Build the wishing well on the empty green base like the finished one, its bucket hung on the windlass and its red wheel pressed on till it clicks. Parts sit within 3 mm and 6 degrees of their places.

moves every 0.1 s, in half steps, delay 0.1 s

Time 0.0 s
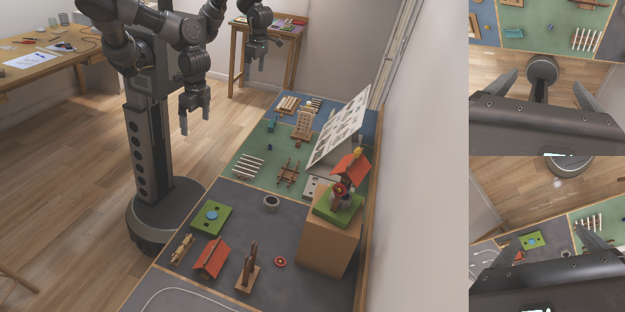C537 R478643478500600500549500587110e420546472 L529627555500600500451500413110e511533617

hold
L502502508500494500500
L505506517500486500500
L510512531500474500500e532506523
L514516538500466500500e548512533
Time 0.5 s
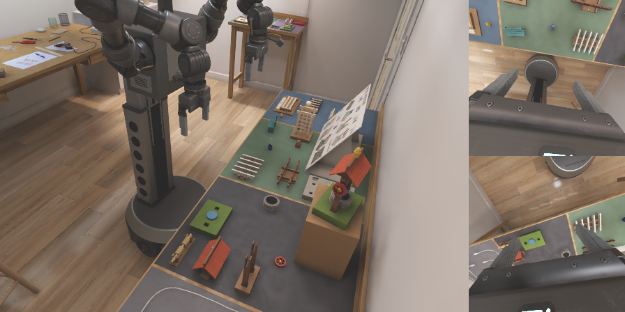C537 R478643478500600500549500587110e420546471 L530628557500600500460500409110e513533620

L516518545500462500500e554516540
L519518547500460500500e545514538
L516518545500460500500e544514539
L514518544500460500500e545518538
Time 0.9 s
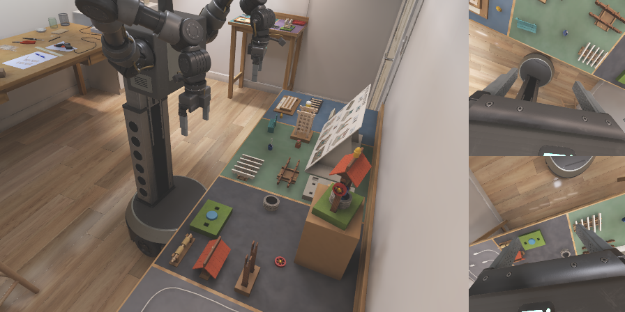C537 R478643478500600500549500587110e420546471 L533631565500600500482500402110e521535626

L514518544500460500500e541518537
L516518545500460500500
L516516545500460500500e532516536
L514516546502460499500e539524538
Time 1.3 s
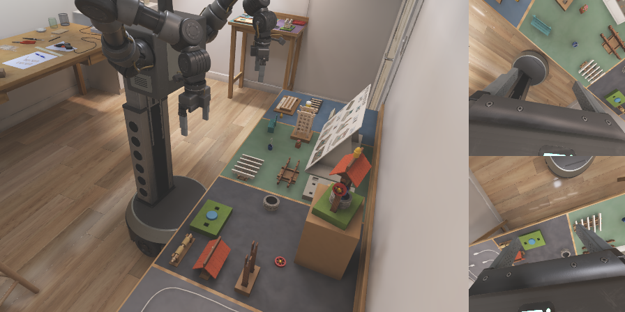C537 R478643478500600500549500587110e420546471 L536635574500600499510500401110e529538634

L516518543502460499500
L516518543500460500500
L516518543500460500500
L514518546500460500500
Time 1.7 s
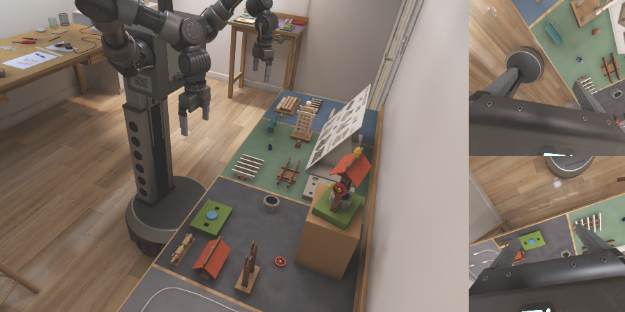C537 R478643478500600500549500587110e420546472 L539639583500600500538500407110e536542641

L516518545500460500500
L516518545500460500500
L516518545500460500500e525524540
L514518546500460500500e526528542
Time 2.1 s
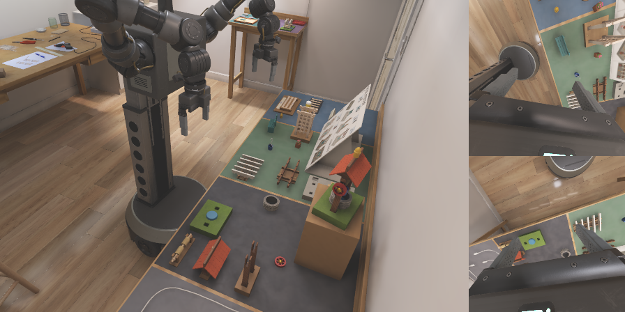C537 R478643478500600500549500587110e420546472 L542642592500600500562500421110e540545649

L516518543500460500500e521524542
L516518543500460500500
L513514540502466499500e515520535
L511512534502472499500e519528534
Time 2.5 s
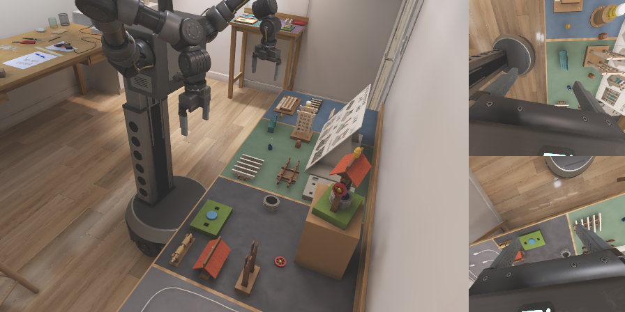C537 R478643478500600500549500587110e420546471 L545646601500600500581500442110e544550658

L507508523500480500500e516526524
hold
hold
hold
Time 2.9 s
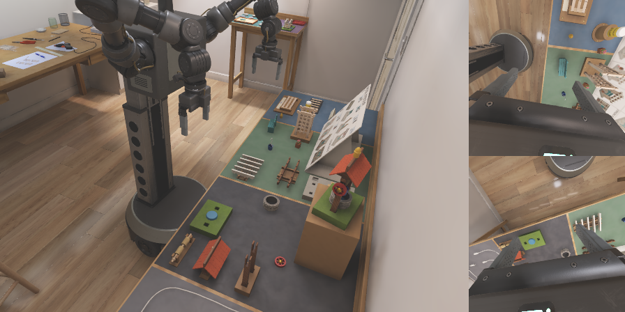C537 R478643478500600500549500587110e420546472 L547647605500600500587500451110e547554663

hold
L500500500
hold
R499498498
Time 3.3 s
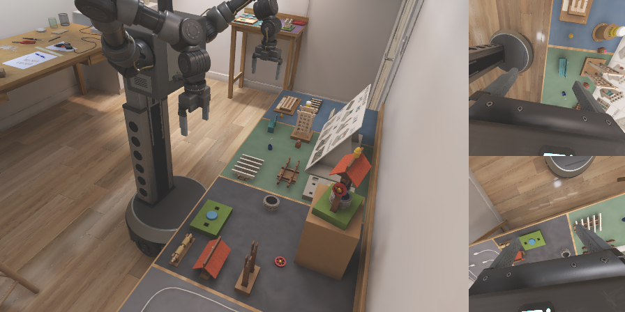C537 R478643478500600500549500587110e420546472 L546647605500600500587500451110e547554663

R494496494
R490494487499502498500
R483492480501502496500
R478490476500504494500e459500496
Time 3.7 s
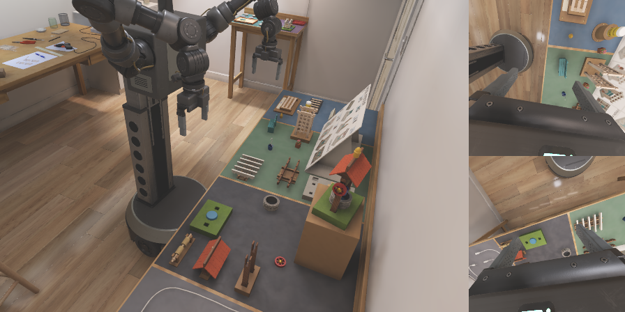C537 R477642476501600500550500587110e418546471 L547647605500600500587500451110e547554663

R471488469500504494500e451498497
R468486466500504492500e442502497
R463488463501504491500e433508494
R456490461503504489500e427514494
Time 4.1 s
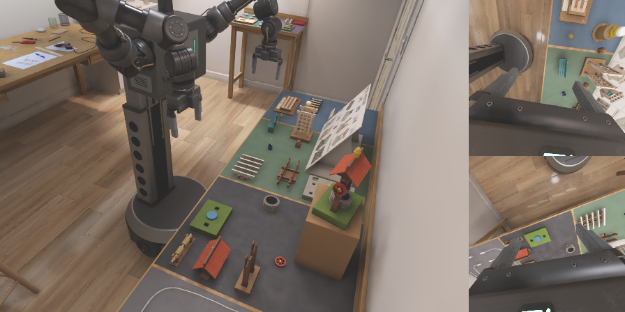C537 R471640470506600500552497586110e409546470 L546647605500600500587500451110e547554663

R453492462503502489500e420518492
R449498464504502486500e415528491
R448504468506500486500e414536491
R449510472508500485500e411546490
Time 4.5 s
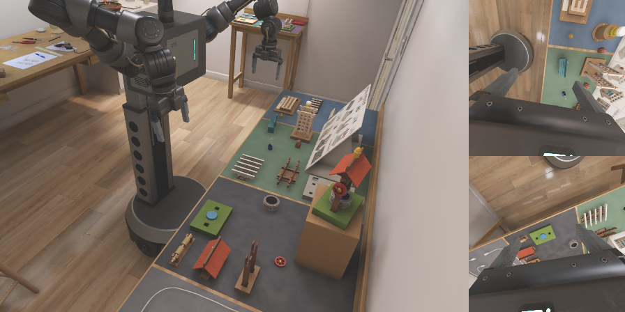C537 R462639462515599503553489584110e393550468 L546647605500600500587500451110e547554663

R452516479510498484500e415554489
R458524488511494482500e419564488
R465532496511490482500
R474540504512486479500
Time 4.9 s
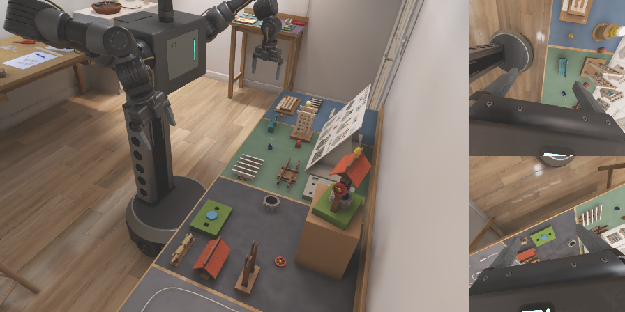C537 R452642459527596511548477585110e375561466 L546647605500600500587500451110e547554663

R485544513512484479500
R499548523514480477500e454600479
R513548534514474477500e469604474
R524548545513470475500e487610473
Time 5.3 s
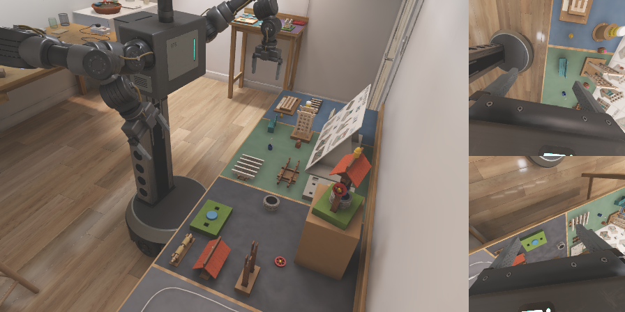C537 R451653463541588526529461587110e361585461 L546647605500600500587500451110e547554663

R536546554511466476500e501604470
R547542563509462474500e520602469
R555534569507456475500e539596463
R561528575504452474500
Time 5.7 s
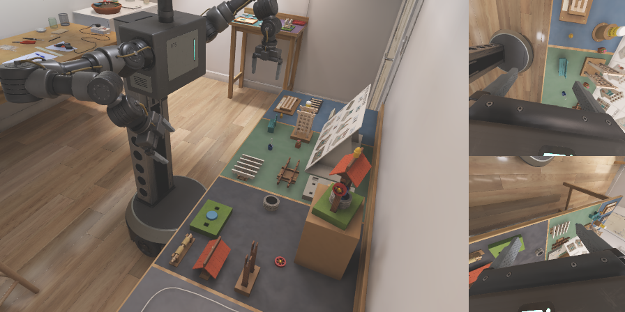C537 R458660473546579541503453588110e362601457 L546647604500600500587500451110e547554663

R565520580502450474500e566576465
R562514583499450475500e578560467
R560506584494446475500e589544470
R554504586490446476500e596528472
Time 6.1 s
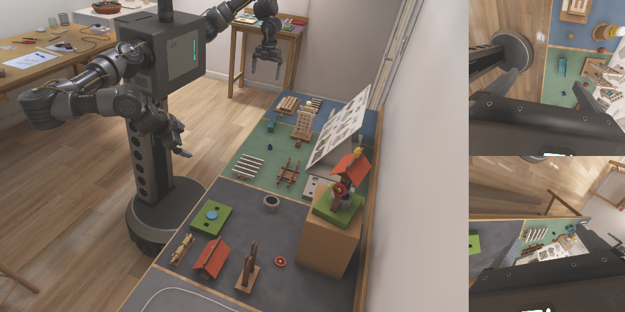C537 R470664489542571557464455582110e375616450 L546647604500600500587500451110e547554663

R550500581488446476500e603514474
R543496577487446479500e603500480
R534496569483446480500e602486485
R526496563482446483500e600472492
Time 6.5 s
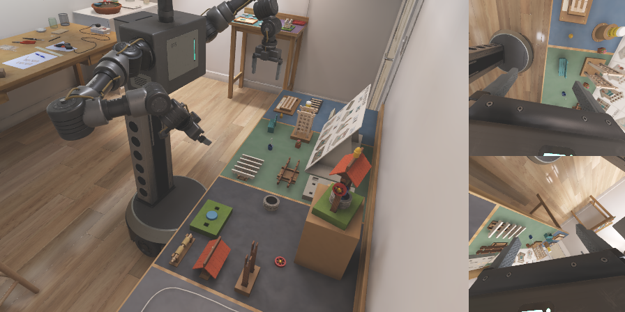C537 R480664505530570565430470565110e396620445 L546647605500600500587500451110e547554663

R519496553479450486500e597462495
R514496544477452486500e590452499
R511498534477456486500e579448505
R506498525478458490500e572442509
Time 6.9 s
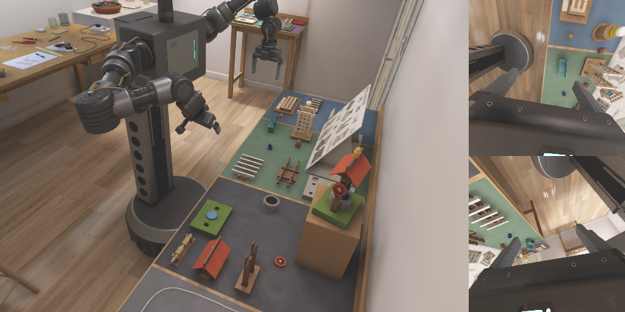C537 R484664516514578561407488536110e419610444 L547647605500600500587500451110e547554663

R503500518477460493500e569438514
R501500510477464493500e557440516
R501498504477468495500e549440516
R497498499480472496500e539442517
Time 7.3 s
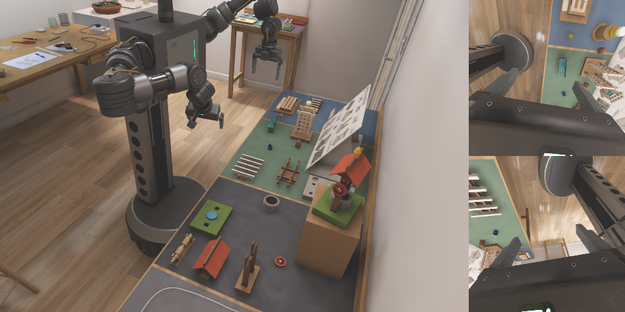C537 R484664518505586551401497515110e429601446 L547647605500600500587500451110e547554663

R498498494480476498500
R498498492482480497500e529454518
R498498492485484498500e522458516
R498498492489486497500e516464516
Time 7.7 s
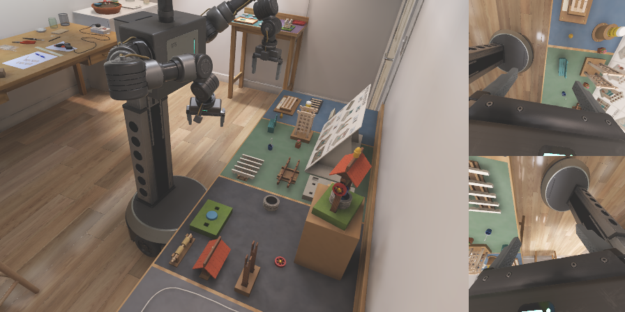C537 R484663517499592539400500498110e437589451 L546647605500600500587500451110e547554663

R498498494491490499500e512474513
R499498496494494500500
R499498498496496499500
R499500498
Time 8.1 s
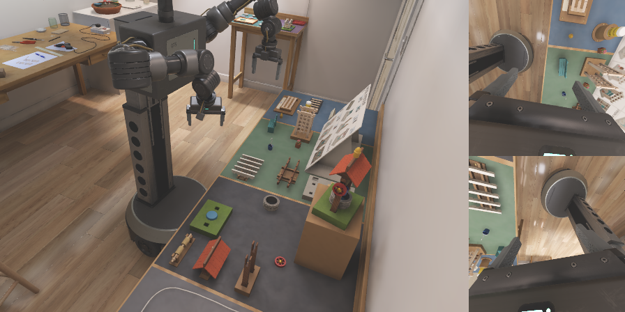C537 R484663516497594534400500492110e439585453 L546647605500600500587500451110e547554663

hold
hold
hold
B500500499
B500500494
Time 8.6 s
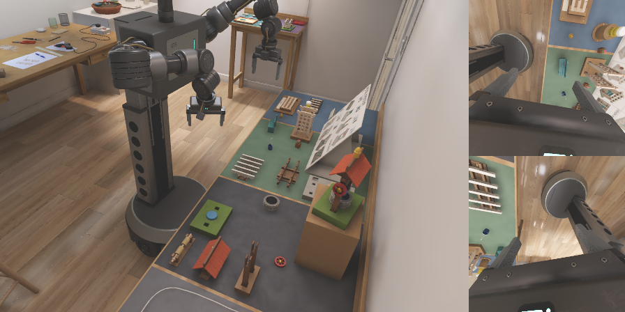C537 R484663516498594534400500492110e439585453 L546647605500600500587500451110e547554663

B500500485
B500500474
L499500496 B500500464
R497500497 B500500455
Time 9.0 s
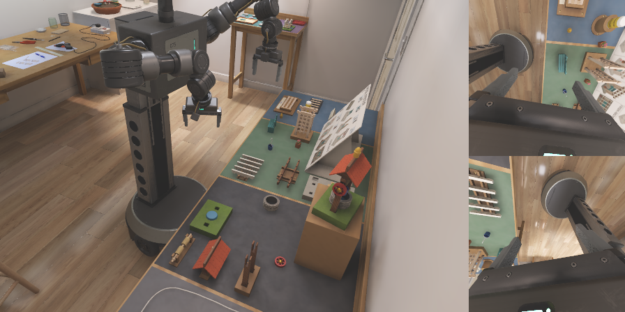C537 R479663514499594534400500497110e433585452 L547647599500600500585500447110e549554659

B500500447
B500500440
B500500434
B500500428
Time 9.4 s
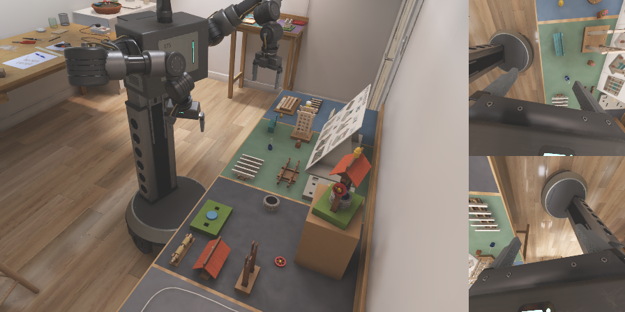C537 R462663505505594534401500515110e403585454 L543648576500600500573500432110e557554633

L497498499 B500500422
R497500499 B500500419
B500500416
L500500500 B500500415
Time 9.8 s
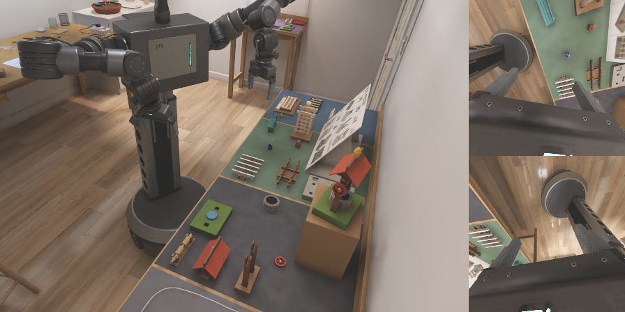C537 R438663499513594532407500538110e369585463 L534647550500600500556500417110e560554602

B500500416
B500500416
B500500418
B500500420
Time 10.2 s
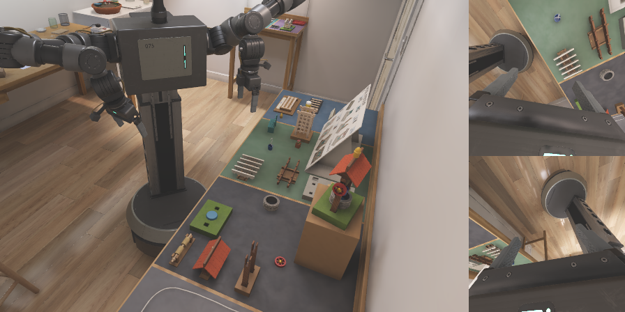C537 R412663499520594527419500559110e337585481 L518647525500600500534500406110e556554569

B500500426
B500500431
B500500438
B500500446
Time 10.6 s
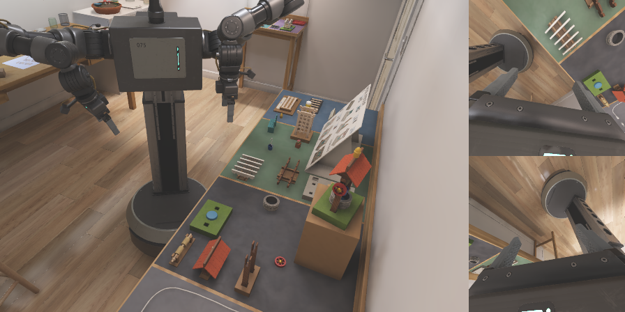C537 R393663503525594523431500572110e318585496 L502647510500600500517500401110e549554549

L503500501 B500500454
B500500463
R503500501 L503500501 B500500472
B500500481
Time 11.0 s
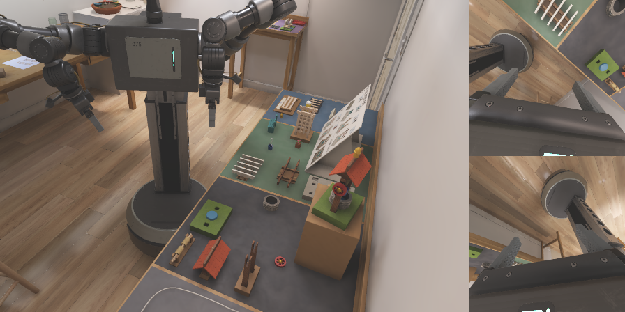C537 R381663508528594520441500581110e304585512 L489647501500600500504500400110e540554533

R504498499 L503500501 B500500491
L503500501 B504500498
L503500501 B512500501
B523500500
